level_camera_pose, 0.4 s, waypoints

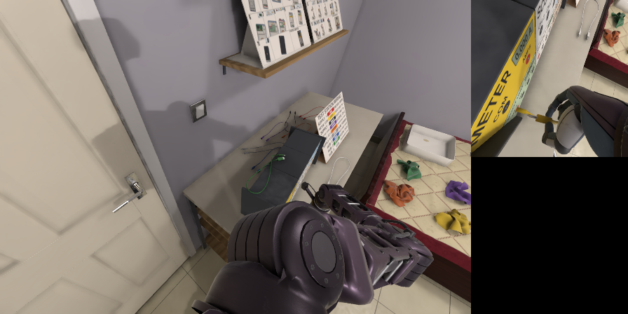R 257 715 369, -59 76 -26, 59 63 50, 1, tips 10 28 91, 17 45 93, 5 37 53, -9 37 47, -18 35 43. Base. Head -65 44. Camera 1645, 0 70 71, 100 0 0
R564679342441576474559563550001t500500500i500500500m500500500r500500500l500500500 B500500500 E500500

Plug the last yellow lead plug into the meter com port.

R559680346441576474559563550000t502509496i501490493l500499500
